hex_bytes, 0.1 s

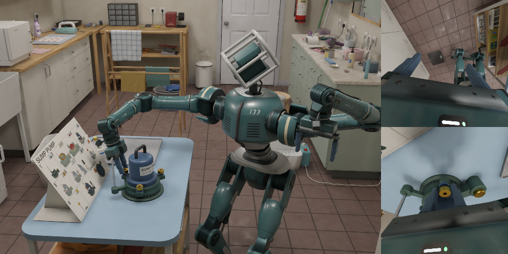R -294 844 1535, 29 95 -7, 25 0 97, 33. L 423 605 1215, 0 100 0, -80 0 59, 110. Base. Camera 924, 0 39 92, 100 0 0

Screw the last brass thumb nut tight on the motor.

7FE7F37FF762800602B32800800800800800800000800800800
